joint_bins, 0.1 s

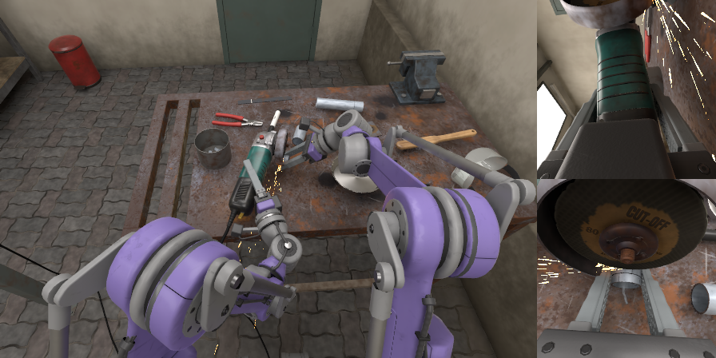R joints 7 31 115 45 76 95, 576 -87 16, 22 66 -72, 94 -34 -2, 36. L joints -36 30 156 -101 54 9, 492 17 75, 95 30 2, 2 1 -100, 61. Torso joints 279. Camera 32 -5 665, 59 -4 -80, -7 -100 0

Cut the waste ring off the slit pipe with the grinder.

128 128 128 128 128 128 81 128 128 128 128 128 128 160 128
